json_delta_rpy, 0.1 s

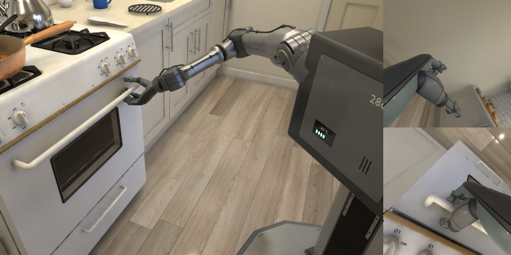R 461 -816 738, 70 -71 12, 8 -8 -99, 32, tips 18 31 148, 25 80 149, 5 81 149, -15 82 145, -33 84 130. L 661 506 895, 93 -37 3, -38 -93 4, 114, tips 18 13 147, 25 -124 148, 5 -124 149, -15 -125 145, -33 -123 122. Camera 663 384 1340, -32 -76 -56, -93 37 3

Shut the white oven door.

{"right": {"position": {"x": -8.5, "y": 8.6, "z": -0.1}, "grip": 0.44, "thumb": {"thumb_x": 0.0, "thumb_y": -3.5, "thumb_z": 0.0}, "index": {"index_x": 0.0, "index_y": 3.8, "index_z": 0.0}, "middle": {"middle_x": 0.0, "middle_y": 3.4, "middle_z": 0.0}, "ring": {"ring_x": 0.0, "ring_y": 3.4, "ring_z": 0.0}, "little": {"little_x": 0.0, "little_y": 3.4, "little_z": 0.0}}}
